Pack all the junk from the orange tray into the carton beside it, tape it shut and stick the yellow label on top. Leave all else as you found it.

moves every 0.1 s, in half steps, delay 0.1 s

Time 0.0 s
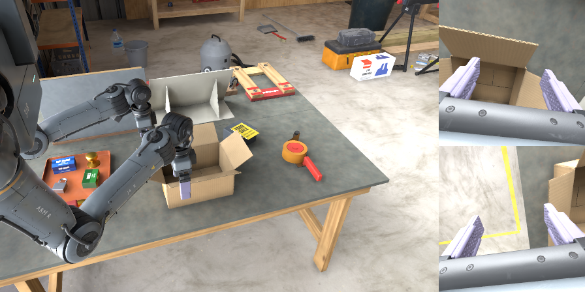C539 R476685430500600500469500595094e428646355 L438694494500600500469500595094e367647438

hold
B500501499
B500505496
B500510492
B500515487
B501520483
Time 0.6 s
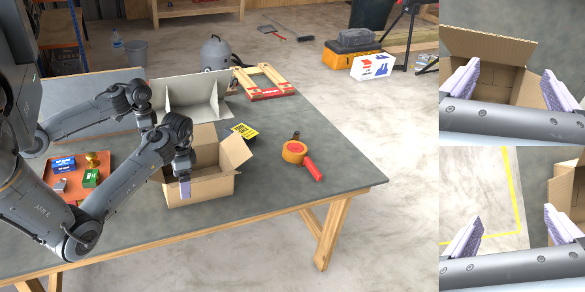C539 R476685431500600500470500595094e427646356 L438694496500600500470500595094e367647440

B501525479
B501529476
B501533472
B502538468
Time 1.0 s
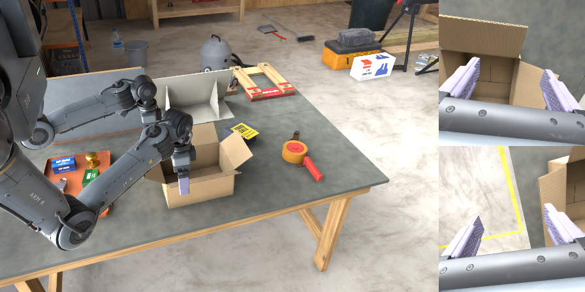C539 R476685436500600500476500597094e422646364 L442694502500600500476500597094e368647452

B502542464
B502546461
B502550458
B503554454
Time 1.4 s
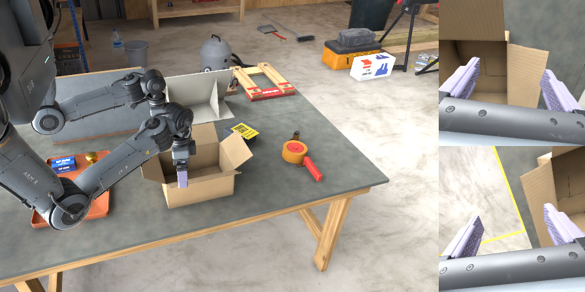C539 R476685443500600500487500599094e415646378 L449694513500600500487500599094e370647471

B503557452
B504559449
B504562447
B504565445
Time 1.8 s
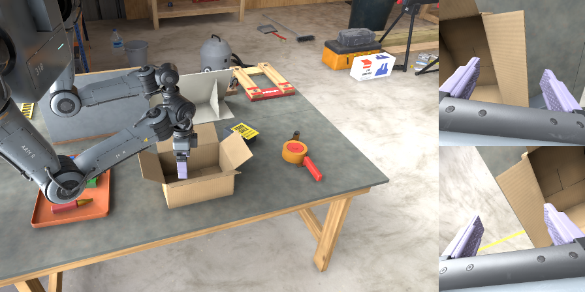C539 R477685454500600500501500600094e407646398 L461694527500600500501500600094e376647497

B504567443
B504569441
B505571440
B505572439
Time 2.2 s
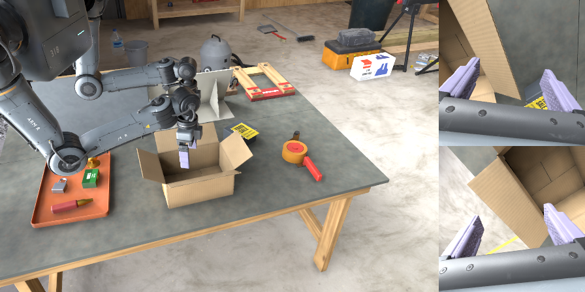C539 R480685466500600500519500598094e402646423 L477694541500600500519500598094e388647526

B505572439
B505573438
B505574437
B505575437
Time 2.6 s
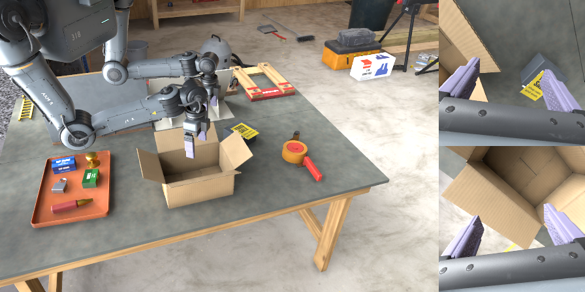C539 R486685479500600500537500593094e401646451 L497694553500600500537500593094e407647554

B505574438
B505573438
B505571438
B505570440
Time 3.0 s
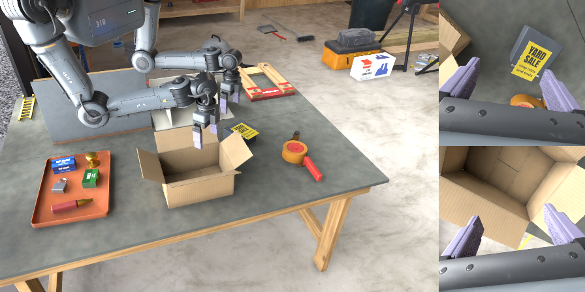C539 R495685490500600500554500584094e406646479 L520694561500600500554500584094e432647579

B505569442
B505567443
B504565445
B503562447
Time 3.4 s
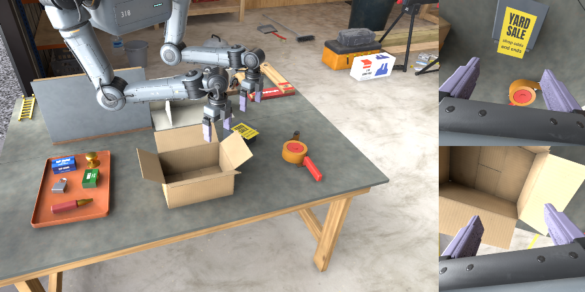C539 R505685499500600500568500573094e415646504 L542694564500600500568500573094e459647598

B503560449
B503556452
B503553455
B503550458
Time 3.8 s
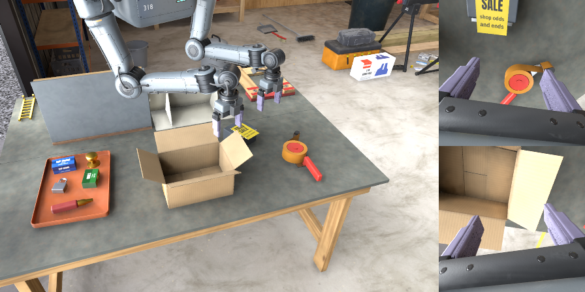C539 R514685505500600500579500562094e427646524 L561694563500600500579500561094e484647610

B502546461
B502542465
B502537468
B501533472
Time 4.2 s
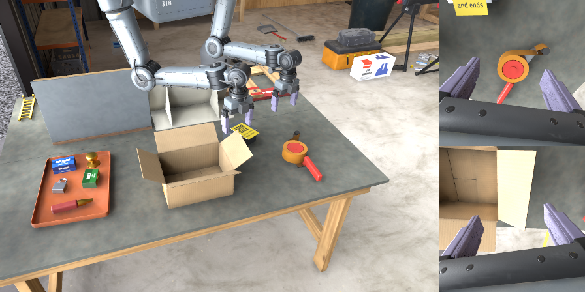C539 R522685509500600500586500552094e438646538 L576694561500600500586500552094e506647617

B501529476
B501524479
B500519483
B500515488
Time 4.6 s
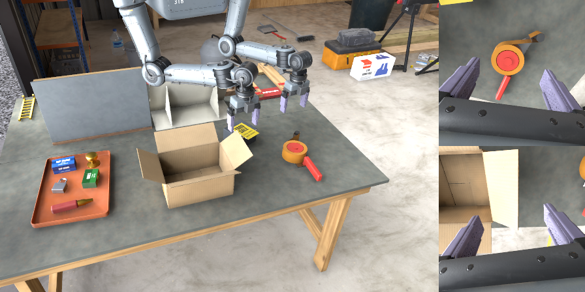C539 R528685510500600500589500545094e446646546 L585694558500600500589500545094e519647619

B500510492
B500505496
hold
hold
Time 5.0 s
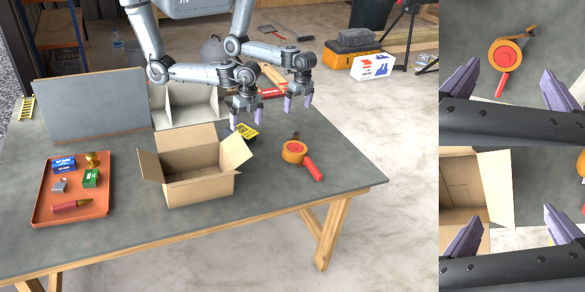C539 R530685511500600500591500542094e449646549 L589694557500600500591500542094e524647620

hold
R491500499498500499500 L500498496499502497500
R449500499489494495500 L494486472494512487500
R402500498478490491500 L484474450487522475500
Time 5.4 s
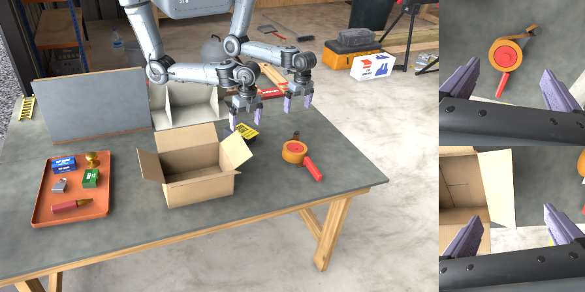C539 R529685511500600500591500542094e448646549 L588694557501600500591499542094e524647621

R376500498473488490500 L477472439483528471500
R377500496471486489500 L478470434481528469500
R383498495471486489500 L481466432481528469500
R384498496474488489500 L479466435483528471500
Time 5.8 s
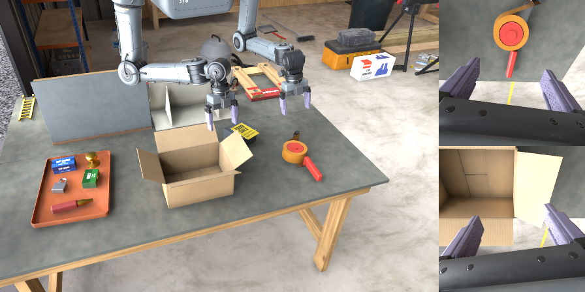C539 R505685510509598481587502550094e416648551 L584688544520597487595483525094e538646634

R405498497479490492500 L481474448484524476500
R431498497484492495500 L487480461487518483500
R446498497485494493500 L491482466490514486500
R447498498487494494500 L491484466491512487500
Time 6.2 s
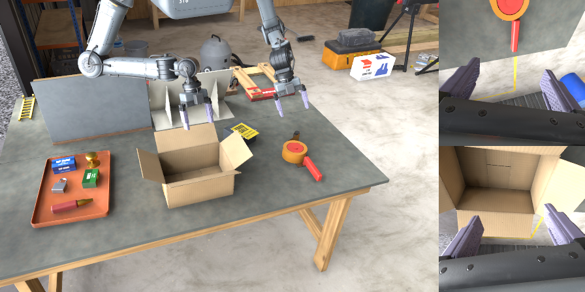C539 R485684510517592466582505556094e385636542 L580682533534590472594468511094e570638638

R455498496490494496500 L489488472493510489500
R469500500494496499500 L494490482495508492500
R480502506495496497500e503432408 L497492489496506495500
R475502503495498497500e515430408 L493494489496506495500
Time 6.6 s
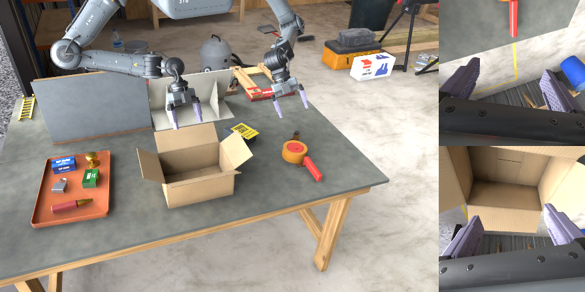C539 R475684509522589459580507559094e375618520 L579679527539585465591460506094e588631632

R474500500496498500500e522440424 L495494485497506493500
R474502505496498500500e529450435 L497494486499506494500
R474502505497498498500e536464447 L496494488499506494500
R471502501496498500500e538476458 L493494489496506495500
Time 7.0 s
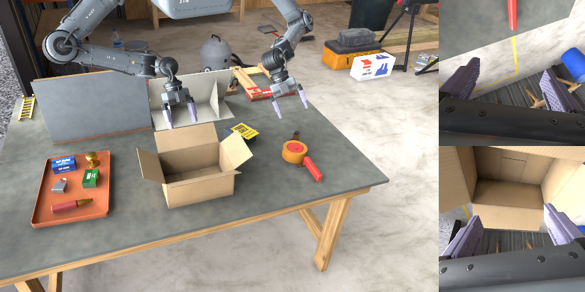C539 R470683510524587456580508560094e380605502 L577678524541582461590456503094e595626627

R474502500494496499500e532490471 L497492486496506495500
R475500499494496499500e525498483 L499492487497506493500
R461500499492498497500e506510501 L490492482495508492500
R450498497489496495500e477512526 L490488478493512489500
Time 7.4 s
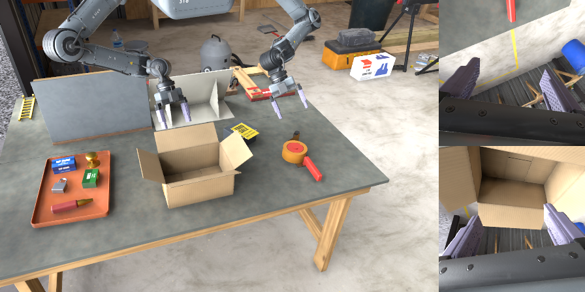C539 R464684510527584453578509562094e386601495 L576676522543579457588452500094e602621620

R443498497486494496500e447506543 L490486475492514486500
R441496496486494496500e437494552 L492488476492512486500
R427496497481494493500e416478563 L491488473492516486500
R400496499476490490500e398452580 L489486469495524485500
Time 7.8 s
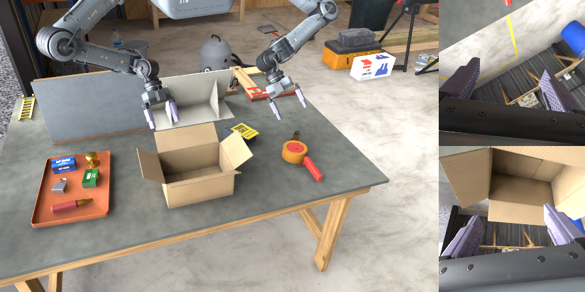C539 R453683509531579447576512564094e376601503 L574673516547572448582443496094e612606603

R381496501479490492500e399428583 L492492476501528491500e514440447
R375496504487496494500e418416571 L494502487508528498500e511472497
R375500507504504500500e436400557 L501510498516528508500e510502541
R374504513526514507500 L506520513524528518500e505518564
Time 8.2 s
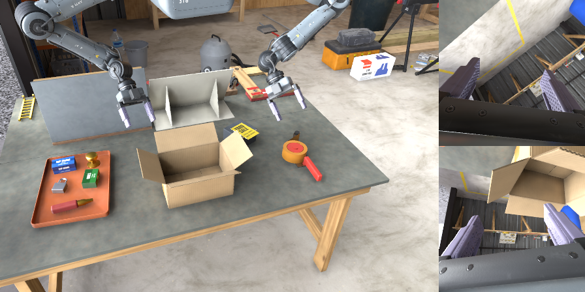C539 R428682509538569438574518565094e356587519 L573671511540569439576438481094e616593592

R372504512538522512500 L511524524528526522500e507504554
R373504515541526514500 L515528528529526521500
R373506518543524515500e492382540 L516528531529526521500
R371504518543524515500 L515528533530526524500
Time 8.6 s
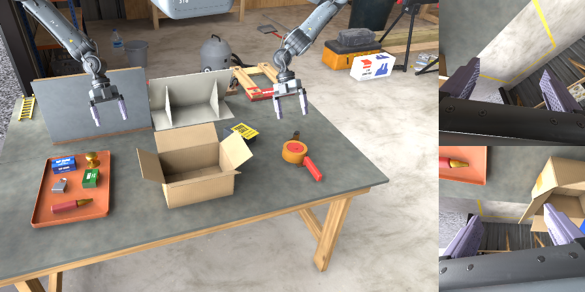C539 R400683513525584452582508557094e348560529 L575676515518584449577456454094e618594603

R370504520543524515500 L517526534530526524500
R371502521544524513500 L515526536528526522500
R371502521544524513500 L515526536528526522500
R372500519543524515500 L515524533528526522500
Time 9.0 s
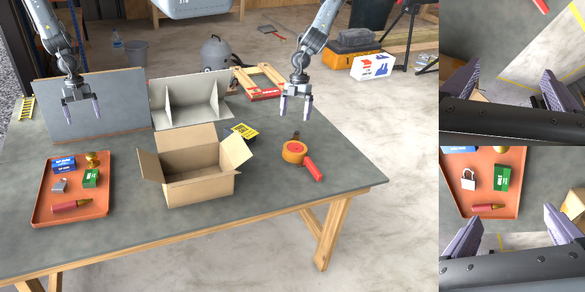C539 R372684517509597478590501543094e349542535 L578682523494594468571481432094e620590605

R409500514532518513500 L511516524521520515500
R461500506 L504506512510508506500
R495504504504502500500 L501500503503502502500
hold
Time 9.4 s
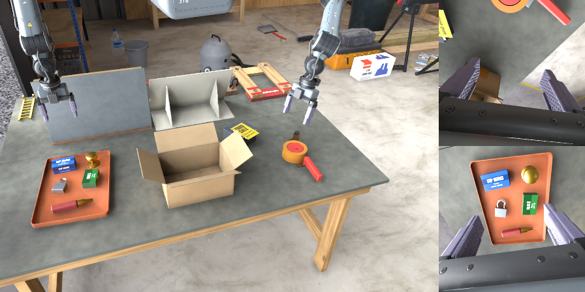C539 R353683520500600499595500531094e350539535 L581686528480597484562500421094e619589602

R503502499500500500487 L499500497
R515528488500502500500
R535570467500508500500
R549596455500512500500
